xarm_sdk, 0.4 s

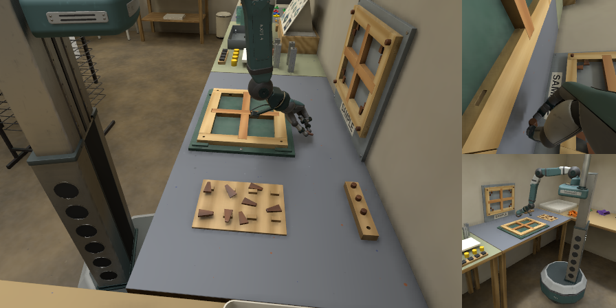R 649 -6 842, 47 -49 -73, 73 69 0, 4, tips 15 33 124, 16 60 125, 7 44 66. Base. Camera 255 -753 1366, 14 78 -62, 99 -17 1
arm.set_servo_cartesian([649.3, -5.7, 841.8, 180.0, 42.9, 133.4])
arm.set_gripper_position(32)
arm.move_thumb(15.0, 33.4, 123.5)
arm.move_index(15.6, 59.8, 125.1)
arm.move_middle(6.6, 44.2, 66.3)
base.move(0.0, 0.0, 0.0)

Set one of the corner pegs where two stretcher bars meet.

arm.set_servo_cartesian([639.3, -10.0, 859.2, 171.8, 34.7, 119.7])
arm.set_gripper_position(3)
arm.move_thumb(15.9, 36.3, 123.5)
arm.move_index(16.2, 56.6, 124.3)
arm.move_middle(6.5, 44.3, 66.6)
